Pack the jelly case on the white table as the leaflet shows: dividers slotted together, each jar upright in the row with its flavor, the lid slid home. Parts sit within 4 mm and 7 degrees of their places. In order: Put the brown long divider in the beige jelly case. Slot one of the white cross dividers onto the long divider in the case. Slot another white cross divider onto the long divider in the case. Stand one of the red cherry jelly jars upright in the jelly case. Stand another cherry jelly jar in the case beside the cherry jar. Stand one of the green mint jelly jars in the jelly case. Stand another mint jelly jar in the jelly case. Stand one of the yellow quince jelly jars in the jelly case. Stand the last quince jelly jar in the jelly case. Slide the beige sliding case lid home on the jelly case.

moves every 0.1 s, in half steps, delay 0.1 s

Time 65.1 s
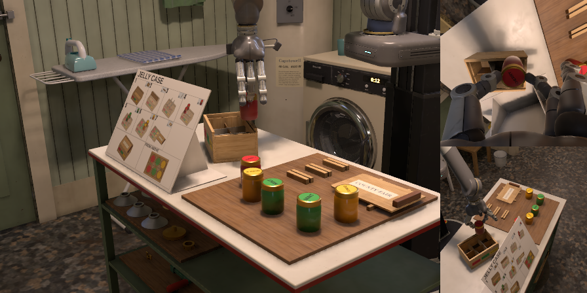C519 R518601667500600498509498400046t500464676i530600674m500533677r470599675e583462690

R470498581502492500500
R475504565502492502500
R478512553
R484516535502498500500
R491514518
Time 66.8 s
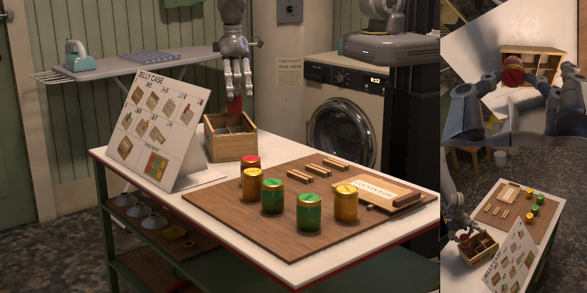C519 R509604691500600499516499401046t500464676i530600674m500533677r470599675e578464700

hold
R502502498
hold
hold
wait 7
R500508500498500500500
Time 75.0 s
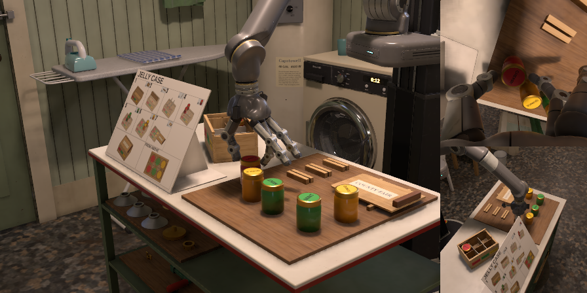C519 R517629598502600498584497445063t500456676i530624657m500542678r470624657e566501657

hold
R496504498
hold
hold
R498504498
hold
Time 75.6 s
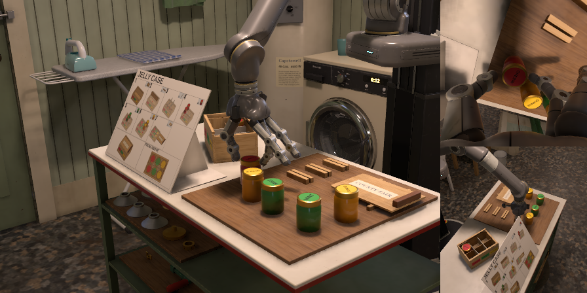C519 R516629598502600498584497445063t500456676i530624657m500542678r470624657e565502657

Rt500504500m500496500
Rt500512500m500488500
hold
Rt500507500m500493500
Rt500502499i500498502m500494498r500498502
Rt500509497i500495504m500481494r500496504
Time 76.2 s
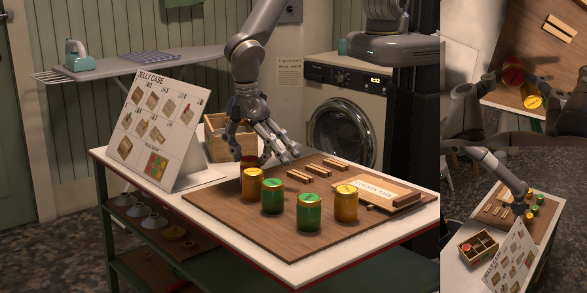C519 R516629598502600498584497445049t500464676i530624657m500536678r470624657e565502657

Rt500517494i500493506m500470489r500493506
Rt500518494i500492506r500492506
R498500498t500522494i500492506m500469490r500492506
R498488498i500492506r500492506
R498472500t500521494i500492505r500492505
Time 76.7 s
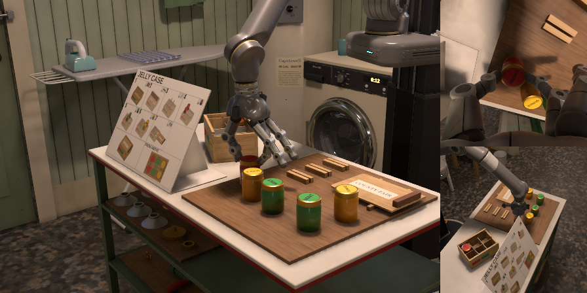C519 R516630598502600498584497445046t500464675i530616664m500533677r470616664e565502657

R496448508500502500500i500492505m500468489r500492505
R495430520502506500500i500492505r500492505
R494428544502510500500i500492505r500492505
R491440564500516498500i500492504r500492505
R489460574500520498500i500492504r500491504
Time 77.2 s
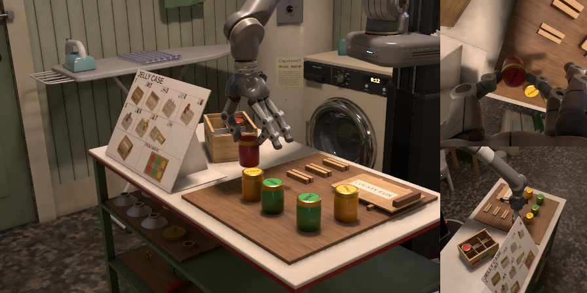C519 R516615604501600499581498442046t500465675i530604671m500534677r470604671e569490662

R489478572500518498500i500493504r500493503
R491490558502514498500
R494494542502512500500e517470519
R497498530502510500500e517476515
R499500530502510500500e511478519
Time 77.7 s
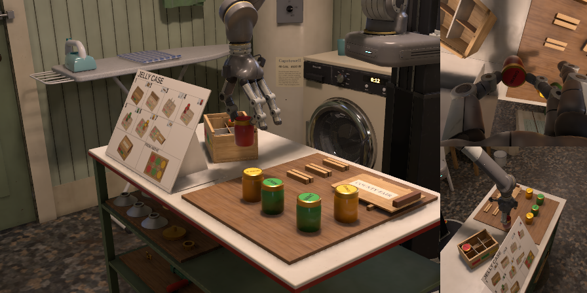C519 R513608622502600498571497430046t500465675i530596676m500534677r470596676e571480672

R494498552502514500500e507474532
R489496574502520500500
R482496589502524500500
R474494597500526500500
R467496603500528500500
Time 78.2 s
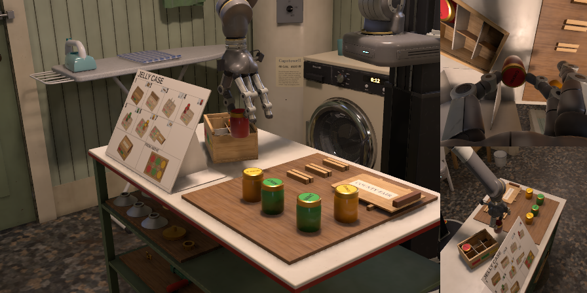C519 R510607640501600498559498419046t500465675i530595676m500534677r470595676e573474679

R465496603502528500500
R461496602502528500500
R459496598500528500500
R462496592500526500500
R464494588502524500500e486500539
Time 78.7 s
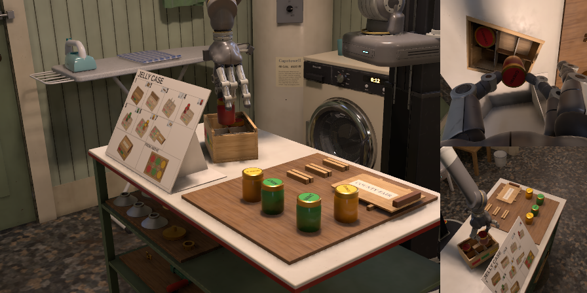C519 R500605669501600497535497406046t500465675i530595676m500534677r470595676e571471691

R469496573502520500500e487502531
R475498555502516500500e487504529
R484500537502510502500e491504526
R491498522502506502500e493504520
R496498508e493502514
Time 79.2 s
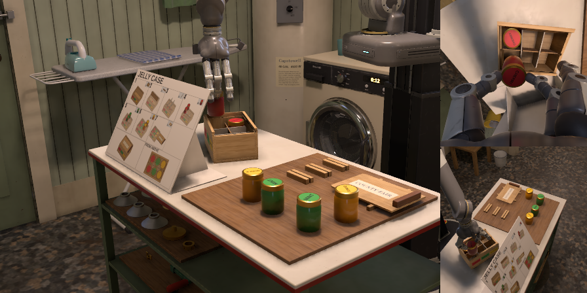C519 R493604688500600498518498402046t500465675i530595676m500534677r470595676e569471697

Re493502512
R500502496500500500500
hold
hold
hold
hold
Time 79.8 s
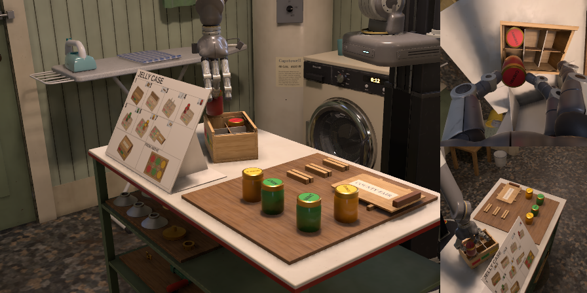C519 R492604689500600498517498401046t500465675i530595676m500534677r470595676e568472698

R502500498
R504500498
hold
R502500496
hold
R500500498
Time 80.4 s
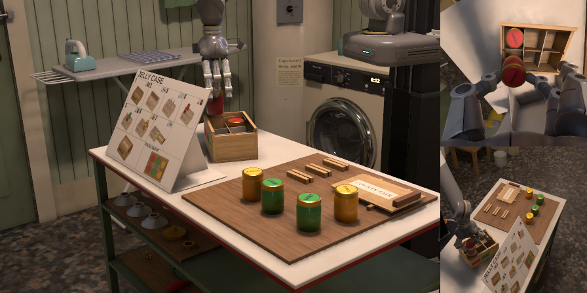C519 R493604689500600498517498401046t500465675i530595676m500534677r470595676e569471698

hold
hold
hold
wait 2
R504512496498500498500
R506526494
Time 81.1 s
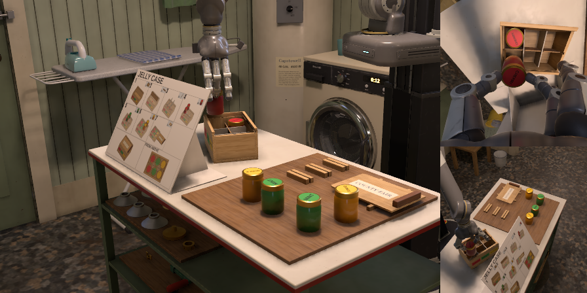C519 R493604689500600498517498401046t500465675i530595676m500534677r470595676e569471698

R504544496
R502556498
R502558500
R500552500
R500536498
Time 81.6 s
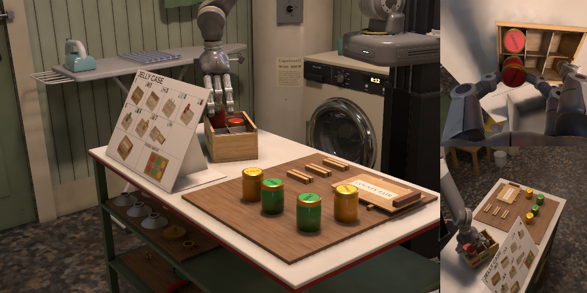C519 R493617689501600498517497401046t500465675i530595676m500534677r470595676e563477698

R500522498
hold
hold
hold
R502502498t500510498m500483496
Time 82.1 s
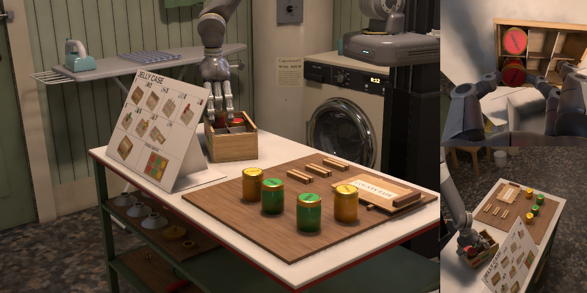C519 R493621689501600497517497401046t500465675i530595676m500534677r470595676e561480697

Rt500501500m500499500
R500502498t500498500m500501500
Rm500501500
hold
Rt500499500i500511494m500501500r500511495
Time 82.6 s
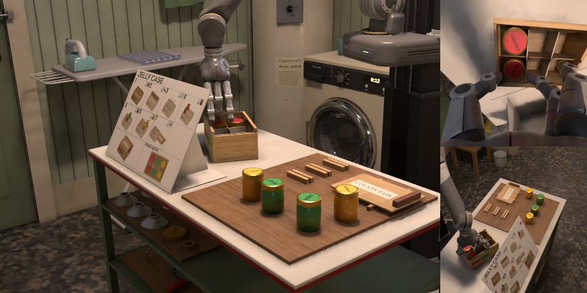C519 R493621689500600497517497401049t500463675i530595676m500535678r470595676e560480697

R502496498t500498500i500517491r500520489
R502486496i500517490r500520488
R505478484i500516489m500501500r500516489
R512476461500496500500i500512491r500512491
R523480435500492502500i500511491r500508493
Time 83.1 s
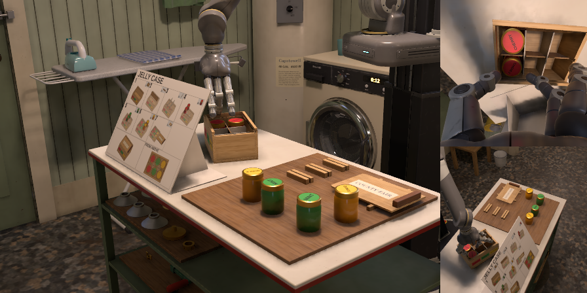C519 R494617687500600497517497402051t500462675i530615665m500536678r470617663e562478697

R532488413500490502500i500507494r500505496e521486471
R535494401500488504500
R535502399500488504500
R535506399500488502500i500501499
R533506399500488502500
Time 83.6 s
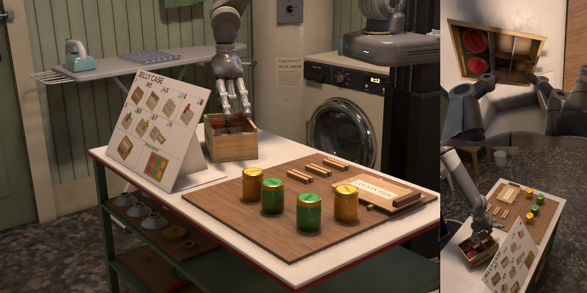C519 R503615662498600497528497404052t500461675i530624658m500537678r470625657e569475687

R535508397500488504500
R537508398500488504500r500500499
R535508399498488502500
R533508399498488502500r500501499
R535508399498488504500r500505496e518508465
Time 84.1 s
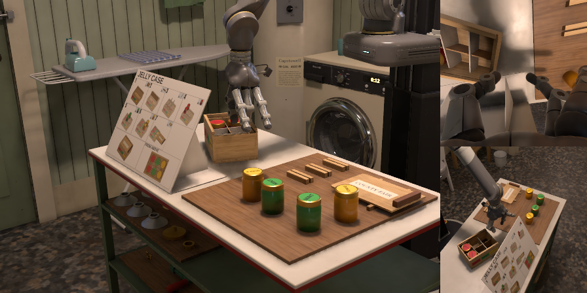C519 R512616634496600496539498408052t500461675i530624657m500537678r470621660e573477674

R535508399498488504500r500505496e520510463
R535508399498488504500r500503497
R535510399498488504500
R533510399498488502500
R531508399498488502500r500503497
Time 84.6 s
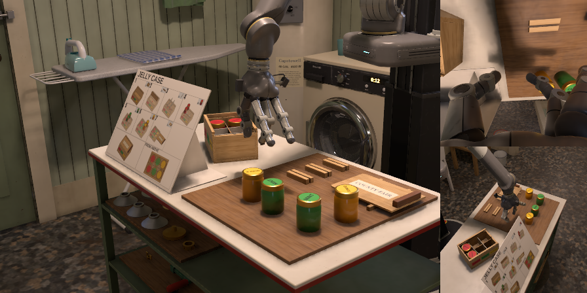C519 R522618607493600494549498413052t500461675i530624657m500537678r470623659e579482660

R531510401498488502500
R528510403498488504500
R524510405496488504500
R524510407496488502500r500503497
R528510403498488502500
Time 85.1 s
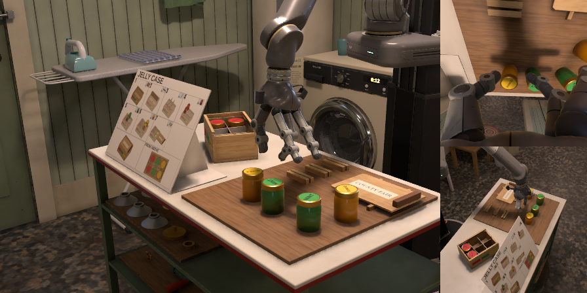C519 R531619579491599492559498419052t500461675i530624657m500537678r470623659e582491648

R535510395498488504500e534534454
R537510396496488504500e534536456
R535510397496488502500
R528508403498488502500
R526508409496490502500
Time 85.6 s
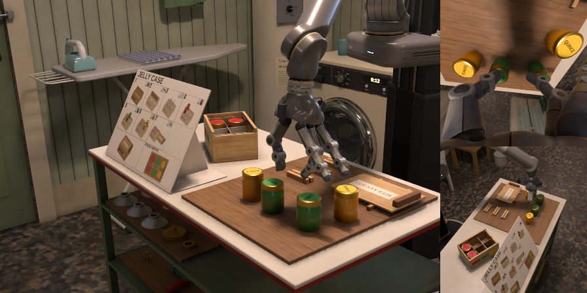C519 R541621551490599489568498426052t500461675i530624657m500537678r470622659e588505636

R526508419496490502500
R521508433498492504500
R512508451498494502500
R505506468
R501504482498498500500
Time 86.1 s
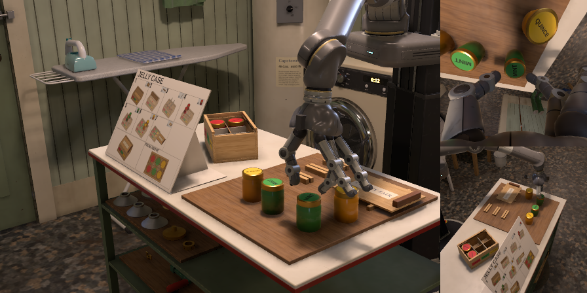C519 R547622534489599487573499432052t500461675i530624657m500537678r470622659e592523628

hold
hold
R496502496
hold
hold
R496512498t500495500m500505500
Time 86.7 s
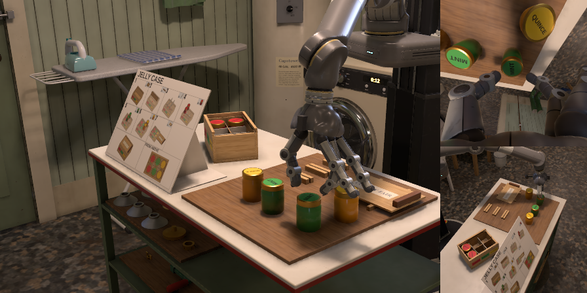C519 R547622532489598486573498432052t500461675i530624657m500537678r470622659e592525627

R494522498t500494500m500506500
R494532500
R496536498
R498530498t500498501
R498518496
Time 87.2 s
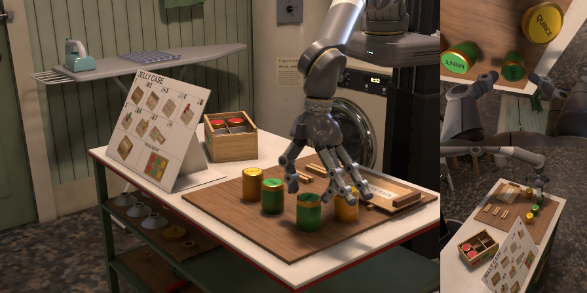C519 R547627533490598486573498432062t500456675i530624657m500542678r470622659e592529627

R498510498
R496506498
hold
hold
Rt500504500m500496501r500502498
Rt500512500m500488501
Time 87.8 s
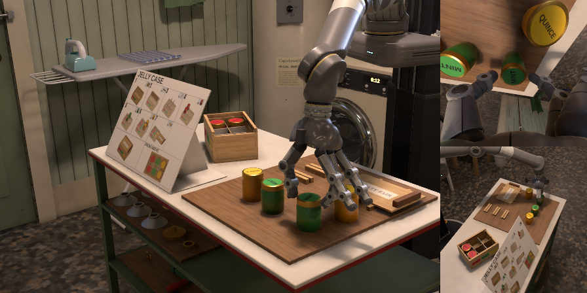C519 R547629533489598486573498432064t500455676i530624657m500542678r470622659e592530626

Rt500512500m500488500
Rt500508500m500493500r500503497
R498504496t500506498i500498502m500491497r500502498
Rt500514496i500494505m500478493r500499501
Rt500521493i500493506m500467488r500496504
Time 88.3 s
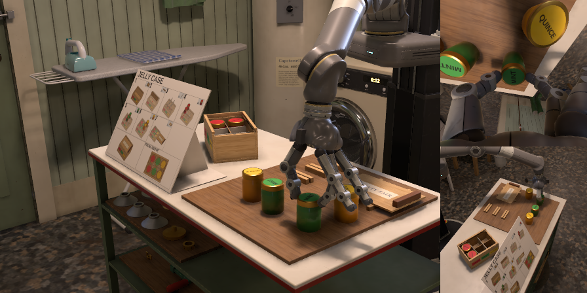C519 R547629533489598486573498432048t500463676i530624658m500534678r470620661e592530626

Rt500521493i500492506r500493505
R498500498t500522493i500492506m500467488r500492506
R496490498i500492506r500492506
R496476498i500492505r500492505
R496452502i500492505r500493504
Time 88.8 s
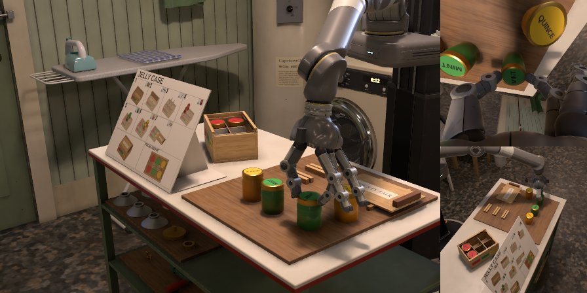C519 R547628533489598486573498432045t500464675i530612667m500533678r470611668e592529627

R494430508500502500500i500492505r500496502
R487422523500504500500i500492505r500494503
R482428539500504498500i500492505r500493504
R475440557500506498500i500493504
R471452573502508500500r500495502
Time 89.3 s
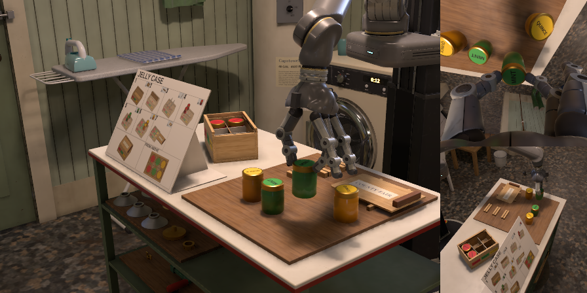C519 R544609540489598485572497430045t500464675i530600674m500533678r470601674e591511631

R468468583502508500500
R466480587502508498500
R462490592502510498500r500497501e502430548
R462498594502510500500
R464502594502510500500
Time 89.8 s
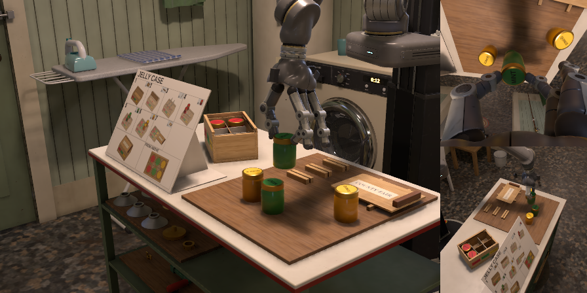C519 R535602564488598486565498424045t500464675i530597676m500533678r470596676e589490645

R462502594502510500500
R462504596502510498500
R464504596500510498500
R462504594500510500500
R462504594502510500500
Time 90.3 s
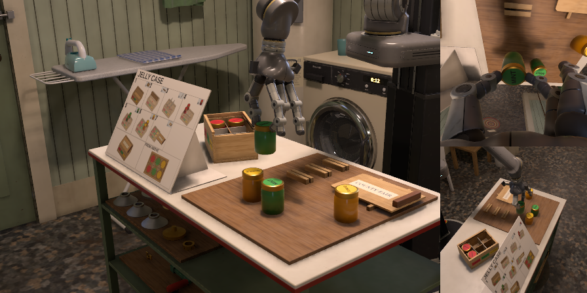C519 R525602592487598487558497419045t500464675i530597676m500533678r470595676e586478658

R464504596502510500500
R464504594502510500500e502468542
R462502594502510500500e500472542
R462504594502510498500e498474546
R462504596502510498500e498476546
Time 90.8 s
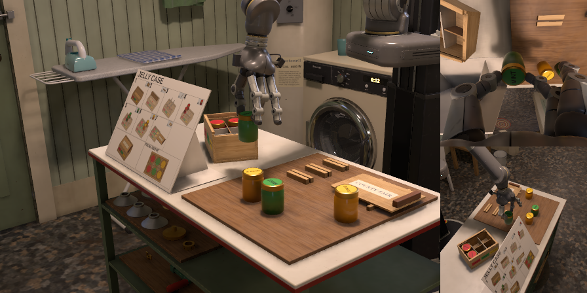C519 R516603619485598489550498413045t500464675i530597676m500533678r470595676e583472670

R464504596502510500500e498478546
R464504594500508500500e498478548
R464504594500508500500
R464504594502510500500
R466504591502510500500
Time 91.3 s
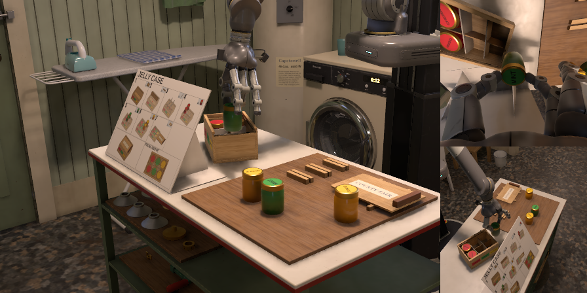C519 R506604647485598491542498409045t500464675i530597676m500533678r470595676e579468682

R468502585502510500500
R474500577502510500500
R483500559502506502500
R488500543502506502500
R489502532
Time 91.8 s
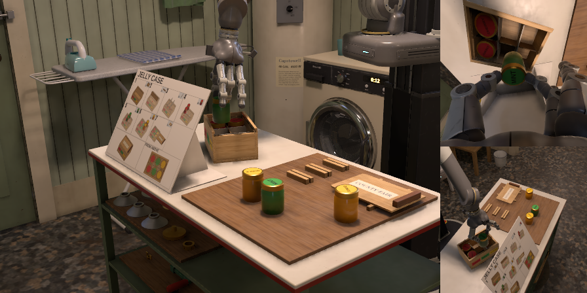C519 R498604669484598492535498406045t500464675i530597676m500533678r470594676e576467692

R489502520
R494502508
hold
R502500496
hold
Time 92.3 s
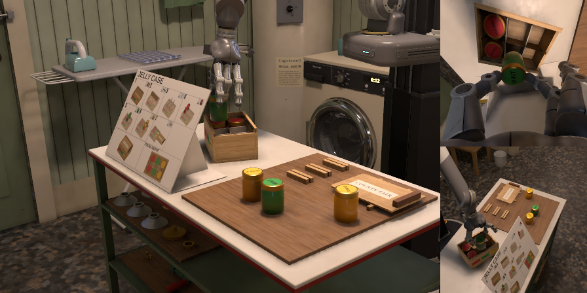C519 R496604673484598493534499406045t500464675i530597676m500533678r470594676e575467694

hold
hold
hold
hold
hold
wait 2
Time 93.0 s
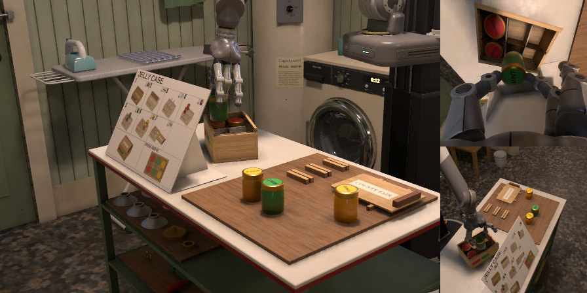C519 R496604673484598493533499406045t500464675i530597676m500533678r470594676e576467694

hold
R500512498498500498500
R500522496
R500528496498500498500
R500528496
R500530498
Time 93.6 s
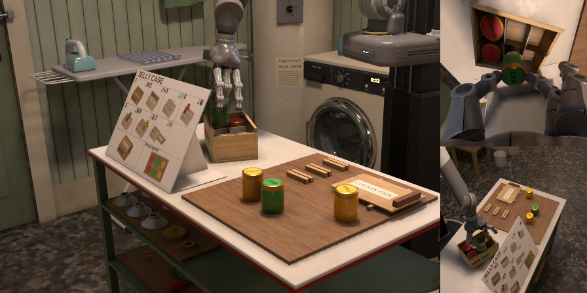C519 R496609673485599492533497406045t500464675i530597676m500533678r470594676e573469695

R500532498
R500534498
R500538500
R500542500
R502546500
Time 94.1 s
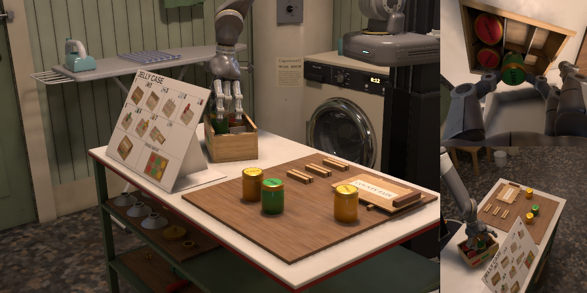C519 R496618673485599492533497406045t500464675i530597676m500533678r470594676e568473694

R502538500
R502524500
R500510498
hold
hold
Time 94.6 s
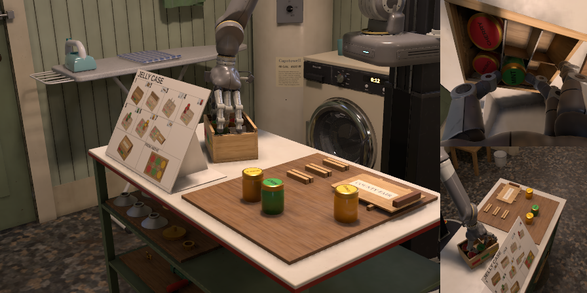C519 R496625673485599491533497406045t500464675i530597676m500533678r470594676e563478693

hold
R502502498t500511497m500483495
Rt500499500m500499500
R500502498t500498500m500501500
Rt500497500m500502500
hold
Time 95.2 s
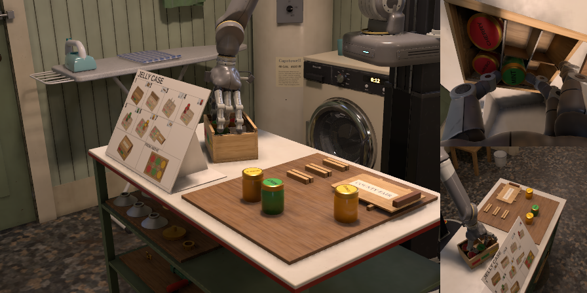C519 R496625673485599492533497406049t500463676i530597676m500535678r470594676e563478693

Rt500499500i500510494m500502500r500511494
R502496498i500516490m500502500r500520489
R502484498i500520487r500520489e505490512
R500472496i500516489r500515490
R502466490i500512491r500512491
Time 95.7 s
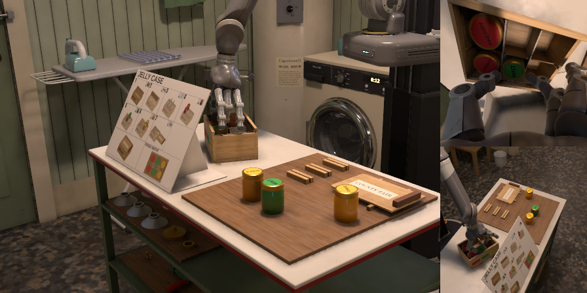C519 R496623674485598491533497406052t500461676i530611668m500537678r470611668e565477693

R507466472502504498500t500499500i500508494r500509492
R515476443502506496500i500505496r500507494
R520486417502508496500
R526496403502508496500i500501499
R527500397502508496500r500501499
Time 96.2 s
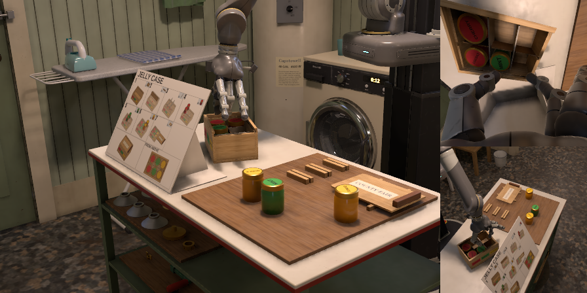C519 R499615662487599493529497404053t500461676i530624657m500537678r470623658e571473686

R527504397502510496500
R529508395502510496500
R529512397502508496500
R527510397500508498500e514520453
R527510397500510498500
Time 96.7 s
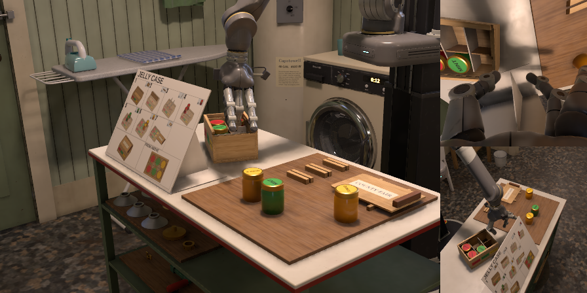C519 R507616634490599495521498402053t500461676i530625657m500537678r470624657e575478669

R527510397500510496500
R527510397500508496500
R527510397500508496500
R525512399500508496500
R521512401500508496500
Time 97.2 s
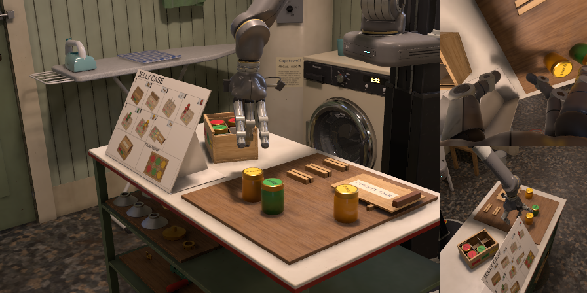C519 R515618606493600497512498401053t500461676i530625657m500537678r470624657e580488653

R521512401500510496500
R518512403498510496500
R518512405498508494500e520550457
R520512403498508496500
R525512401500508498500
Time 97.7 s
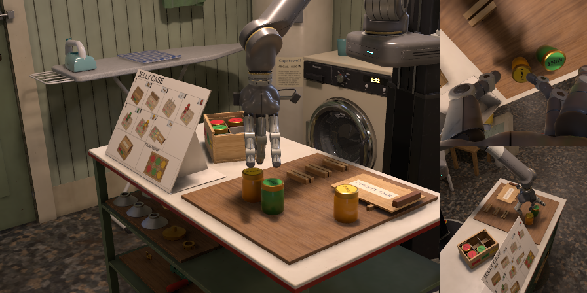C519 R522620579497600498502498400053t500461676i530625657m500537678r470624657e582504640

R522510415500508498500
R515510431498506498500
R506508452498504498500
R501506470
R503504480
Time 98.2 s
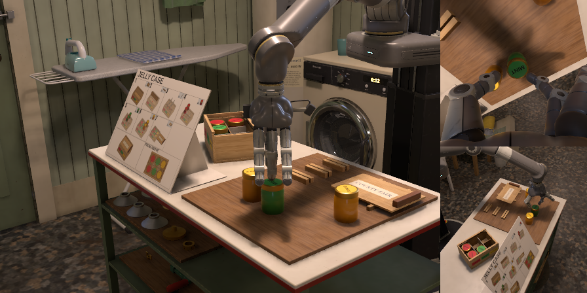C519 R527622558499600499496499400053t500461676i530625657m500537678r470624657e584522632

R501504488
hold
hold
hold
hold
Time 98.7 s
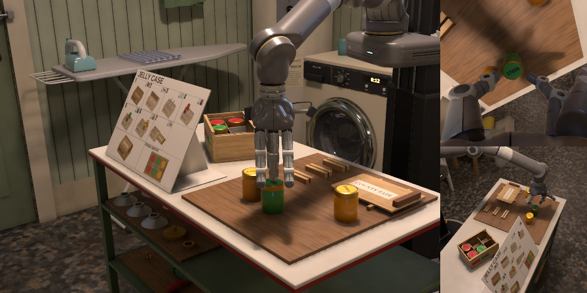C519 R528622556499600498496498400053t500461676i530625657m500537678r470624657e584525632

R496512498500502498500t500495500m500506500
R494522498
R494532498498500498500m500505500
R496534496
R496528498
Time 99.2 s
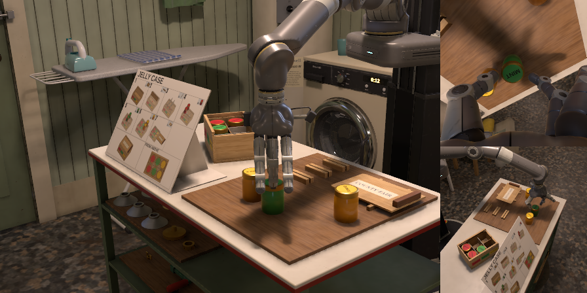C519 R528626556500600497495498400062t500457675i530625657m500542678r470624657e583527632

R496520496
hold
hold
hold
R496504498
Rt500504500m500496500
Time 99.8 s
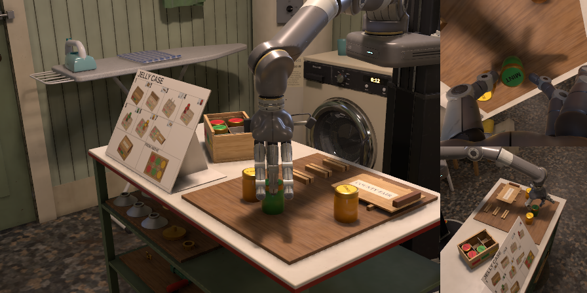C519 R528629556500600497495497400063t500456675i530625657m500542678r470624657e582529632

Rt500512500m500488500
hold
Rt500507500m500493500
Rt500503499i500498502m500493498r500498502
Rt500511497i500494505m500481494r500496504
Rt500519494i500493506m500469489r500493506
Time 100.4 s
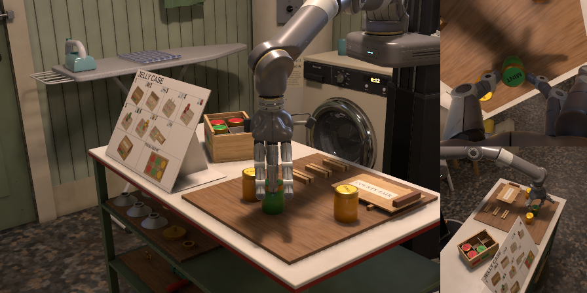C519 R528629556500600497495497400048t500463676i530624657m500535678r470624657e582529632

Ri500493506m500471490r500492506
R496500496t500522493i500492506m500468489r500492506
R496490496t500522494i500492506r500492506
R496474498i500492506r500492505
R494450502i500492505r500492505
